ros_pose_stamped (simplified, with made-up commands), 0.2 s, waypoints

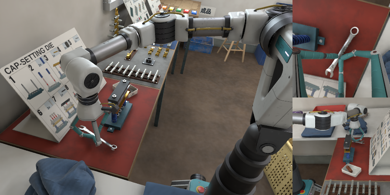R 570 125 0, -2 -4 -100, 29 95 -4, 4, tips 0 -16 166, 4 2 166, -4 2 166. Base. Camera 313 575 597, 15 -79 -60, -96 -25 9
pose: {position: {x: 0.5696, y: 0.1248, z: 0.0002}, orientation: {x: -0.149, y: -0.989, z: 0.021, w: 0.005}}
gripper: {position: 0.0042}
thumb: {thumb_x: 0.0000, thumb_y: -0.0163, thumb_z: 0.1665}
index: {index_x: 0.0043, index_y: 0.0017, index_z: 0.1664}
middle: {middle_x: -0.0042, middle_y: 0.0017, middle_z: 0.1662}
base: {forward: 0.0000, left: 0.0000, turn_left: 0.000}

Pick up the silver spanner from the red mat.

pose: {position: {x: 0.5693, y: 0.1246, z: 0.0051}, orientation: {x: -0.149, y: -0.989, z: 0.021, w: 0.005}}
gripper: {position: 0.0044}
thumb: {thumb_x: 0.0000, thumb_y: -0.0043, thumb_z: 0.1595}
index: {index_x: -0.0097, index_y: -0.0063, index_z: 0.1574}
middle: {middle_x: 0.0099, middle_y: -0.0063, middle_z: 0.1572}
base: {forward: 0.0000, left: 0.0001, turn_left: 0.000}
